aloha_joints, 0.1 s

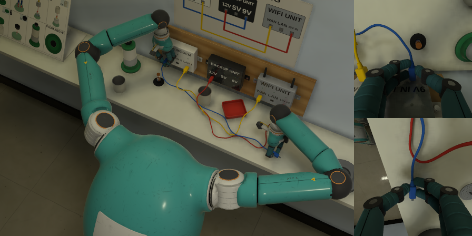R joints 91 92 -57 128 95 -90 67, 413 -295 40, 2 -7 -100, 99 -12 2, 5, tips 0 -13 145, 12 9 146, -12 11 146. L joints 107 72 -60 90 96 -99 -51, 568 261 109, 3 -3 -100, 9 100 -3, 5, tips 0 11 145, 12 -11 146, -12 -12 147. Torso joints 368. Base. Camera -583 -409 1567, 51 27 -81, 47 -88 0
[1.867, 1.254, -1.050, 1.572, 1.670, -1.720, -0.896, 0.04, 0.000, 0.011, 0.145, 0.012, -0.011, 0.146, -0.012, -0.012, 0.147, 1.596, 1.608, -1.002, 2.238, 1.656, -1.568, 1.164, 0.04, 0.000, -0.013, 0.145, 0.012, 0.009, 0.146, -0.012, 0.011, 0.146, 0.368, 0.000, 0.000, 0.000]

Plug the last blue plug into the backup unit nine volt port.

[1.867, 1.252, -1.049, 1.567, 1.677, -1.723, -0.898, 0.00, 0.000, -0.009, 0.134, 0.012, 0.003, 0.139, -0.012, 0.006, 0.138, 1.606, 1.613, -0.993, 2.242, 1.670, -1.578, 1.149, 0.00, 0.000, 0.012, 0.133, 0.012, -0.009, 0.138, -0.012, -0.008, 0.138, 0.368, 0.000, 0.000, 0.000]
